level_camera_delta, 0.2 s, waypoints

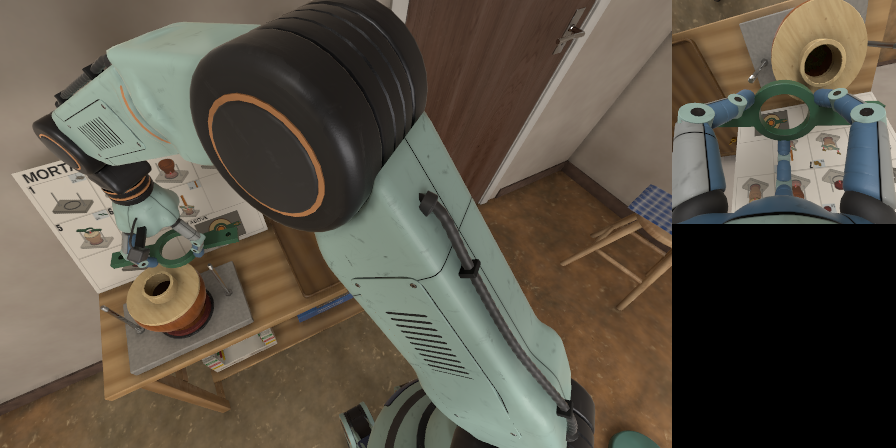R -295 496 304, 0 100 -1, -96 0 28, 75, tips 0 -45 146, 39 22 146, -41 24 146. Base. Camera 706, 0 82 58, 100 0 0

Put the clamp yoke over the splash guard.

R454514469499476501486t500514497i481489496m520489496 B500500500
